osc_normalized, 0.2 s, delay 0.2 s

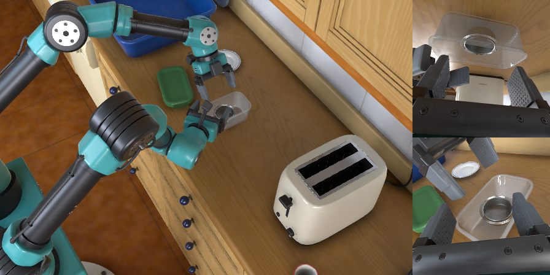R 684 -77 87, 82 55 -16, 55 -83 -1, 84. L 741 -30 107, -1 -53 -85, 100 -5 2, 86. Camera 134 -908 1237, 33 52 -79, 83 -56 -2

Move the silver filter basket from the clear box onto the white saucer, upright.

[0.000, -0.001, 0.000, 0.000, 0.000, 0.000, -0.79, 0.000, -0.001, 0.000, 0.000, 0.000, 0.000, -0.82]
